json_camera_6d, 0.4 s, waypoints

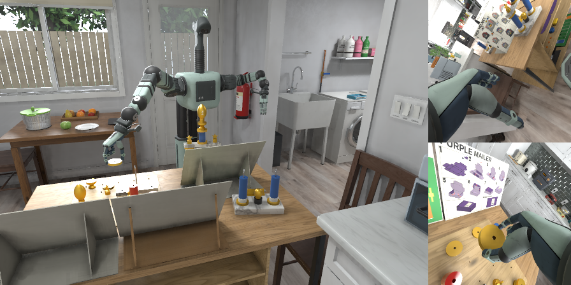R -417 73 1161, 9 97 20, -79 20 -58, 34, tips 13 8 104, 13 72 105, 5 37 53, -9 36 47. L 332 -217 1935, 1 94 34, 12 -34 93, 81, tips 13 10 103, 18 -89 104, 3 -90 105, -11 -90 102. Base. Camera 1507, 1 -94 -34
{"right": {"position": [-0.417, 0.073, 1.161], "rotation": [0.610, 0.106, -0.785, -0.787, 0.196, -0.585], "gripper": 0.034, "thumb": [0.013, 0.008, 0.104], "index": [0.013, 0.072, 0.105], "middle": [0.005, 0.037, 0.053], "ring": [-0.009, 0.036, 0.047]}, "left": {"position": [0.332, -0.217, 1.935], "rotation": [-0.993, -0.036, 0.114, 0.120, -0.343, 0.932], "gripper": 0.081, "thumb": [0.013, 0.010, 0.103], "index": [0.018, -0.089, 0.104], "middle": [0.003, -0.090, 0.105], "ring": [-0.011, -0.090, 0.102]}, "base": [0.000, 0.000, 0.000]}

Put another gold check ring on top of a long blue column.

{"right": {"position": [-0.419, 0.073, 1.161], "rotation": [0.609, 0.108, -0.786, -0.788, 0.197, -0.583], "gripper": 0.018, "thumb": [0.014, 0.022, 0.103], "index": [0.014, 0.059, 0.104], "middle": [0.005, 0.036, 0.054], "ring": [-0.009, 0.035, 0.048]}, "left": {"position": [0.330, -0.217, 1.935], "rotation": [-0.993, -0.037, 0.114, 0.120, -0.342, 0.932], "gripper": 0.081, "thumb": [0.013, 0.010, 0.103], "index": [0.018, -0.089, 0.104], "middle": [0.003, -0.089, 0.105], "ring": [-0.011, -0.090, 0.102]}, "base": [0.018, 0.031, 0.072]}
